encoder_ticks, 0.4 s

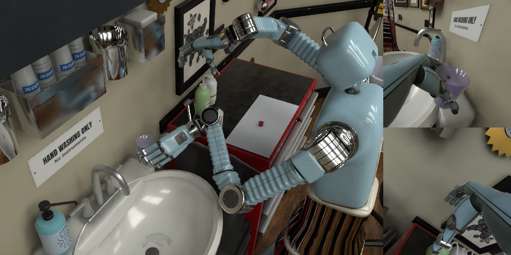R joints 105 48 -54 101 61 -98 70, 598 -14 311, 0 0 -100, 100 0 0, 108, tips 16 23 126, 25 155 127, 7 155 127, -11 156 122, -28 156 103. L joints 44 26 -23 105 -28 -108 119, 643 255 98, 75 -7 -66, -12 -99 -2, 71, tips 16 -44 128, 25 -132 127, 6 -131 127, -11 -127 122, -28 -128 107. Torso joints 308. Camera 40 1053 988, 37 -69 -62, -87 -49 1
3241,2591,1434,3203,2738,937,2843,108,16,23,126,25,155,127,7,155,127,-11,156,122,-28,156,103,2552,2339,1786,3246,1730,820,3400,71,16,-44,128,25,-132,127,6,-131,127,-11,-127,122,-28,-128,107,308

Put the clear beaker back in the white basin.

3241,2591,1434,3202,2738,938,2843,108,16,23,126,25,155,127,7,155,127,-11,156,122,-28,156,103,2581,2204,1853,3078,1527,830,3488,56,16,-51,129,24,-124,127,7,-127,127,-11,-125,122,-28,-128,107,308
